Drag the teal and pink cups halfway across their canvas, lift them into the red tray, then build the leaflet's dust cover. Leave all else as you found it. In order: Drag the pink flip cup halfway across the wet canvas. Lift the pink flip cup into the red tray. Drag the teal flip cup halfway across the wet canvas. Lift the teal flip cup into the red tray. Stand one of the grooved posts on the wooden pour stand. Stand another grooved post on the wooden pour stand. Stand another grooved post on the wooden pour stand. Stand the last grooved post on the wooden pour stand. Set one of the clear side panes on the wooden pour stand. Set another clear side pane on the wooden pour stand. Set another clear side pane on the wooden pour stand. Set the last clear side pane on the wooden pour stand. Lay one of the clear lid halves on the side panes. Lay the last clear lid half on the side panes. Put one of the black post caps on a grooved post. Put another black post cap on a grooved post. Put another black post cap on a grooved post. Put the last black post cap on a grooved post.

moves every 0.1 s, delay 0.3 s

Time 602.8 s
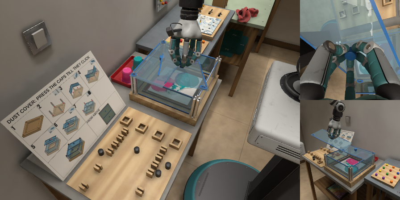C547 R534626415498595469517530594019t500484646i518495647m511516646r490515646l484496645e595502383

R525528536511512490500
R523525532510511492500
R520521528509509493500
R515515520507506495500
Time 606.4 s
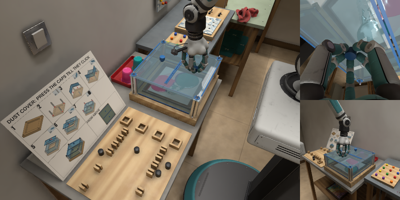C547 R551654439515599493548499588025t500481646i520495647m513518647r488517647l482495646e584511399

R484479478501500501500i503498500m502502500
R476484468501500502500m500500501r499501501
R471490461501500502500
R469498458500500502500m500499500l500499500
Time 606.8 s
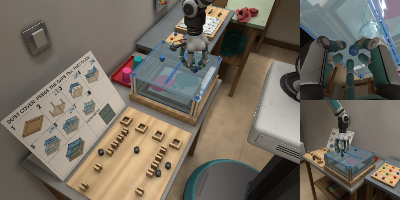C547 R545645433514599494548499588039t500473646i526492646m516523646r484522646l474493646e587507392

R468505458500500503500
R469511459501500503500
R470516459501500503500
R469519459
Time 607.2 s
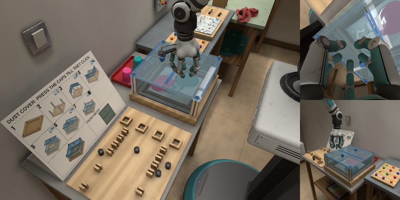C547 R531645415511599495548499588039t500473646i526492646m516522646r484522647l474492646e584506385

R469521460500500503500
R470521460500500503500
R470521460501500503500
R470522461501500503500
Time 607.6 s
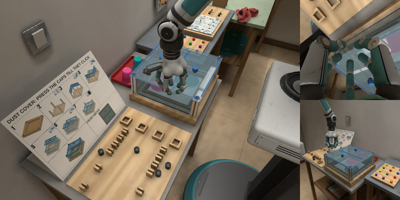C547 R518653397508600497548499588038t500473646i526492646m516522646r484522647l474492646e574510380

R471524462500500503500
R472527464500500503500
R474531466
R475535467500499502500
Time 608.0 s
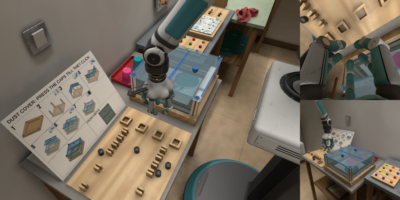C547 R504664381505600498548499588038t500473646i526492646m516522646r484522647l474492646e562517374

R476536469501499503500
R480533472
R483528477500500502500
R488520484
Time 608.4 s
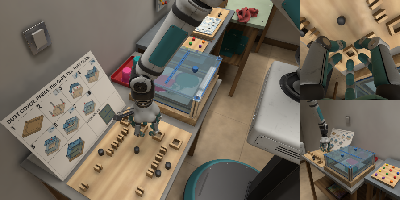C547 R493679367502600500547499588038t500473646i526492646m516522646r484522647l474492646e549529367

R493512490500500502500
R498505495
hold
hold
